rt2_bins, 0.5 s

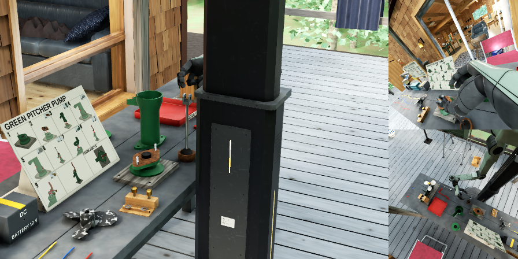R 131 283 1051, -90 -11 -41, -13 99 1, 50, tips 19 22 148, 31 91 150, 8 91 150, -14 48 80. Base. Camera -1800 -665 1761, 83 40 -38, 44 -90 1

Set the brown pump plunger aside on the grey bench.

0 130 127 124 128 129 126 144 128 128 128 128 128 128 128 128 128 128 128 128 128 128 128
